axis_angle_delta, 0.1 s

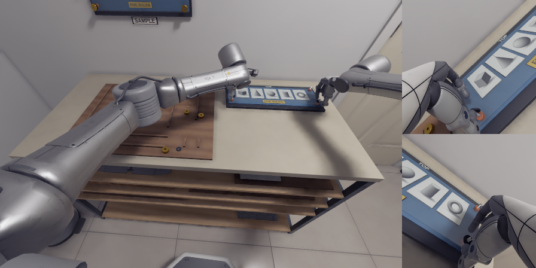R 818 -449 35, 0 0 -100, 100 3 0, 14, tips 16 30 122, 18 72 124, 7 47 80, -11 44 71. L 820 -66 48, -1 0 -100, -99 16 1, 14, tips 16 -30 122, 17 -73 124, 7 -47 80, -11 -43 71. Base. Camera 135 6 520, 66 7 -75, 11 -99 0

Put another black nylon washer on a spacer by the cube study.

right position: 0.0 0.0 0.0; thumb: 0.0 0.1 0.0; index: 0.0 -0.1 0.0; middle: 0.0 0.0 0.0; ring: 0.0 0.0 0.0
left position: 0.7 -0.4 0.0; rotation: 0.35 -0.94 0.03 0.2; thumb: 0.0 0.0 0.0; index: 0.0 0.0 0.0; middle: 0.0 0.0 0.0; ring: 0.0 0.0 0.0
base: 0.0 0.0 0.0
